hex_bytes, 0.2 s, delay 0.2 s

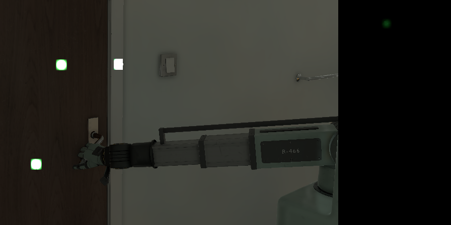R -227 507 1527, 2 65 76, -84 -40 36, 0, tips 66 95 80, 23 82 105, 5 85 111, -14 81 105. Camera 1430, 1 20 98, 100 -3 0

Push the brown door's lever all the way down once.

80978A7AC817808825FFF7F38037FD80B7EE7FF8057F2802800800800
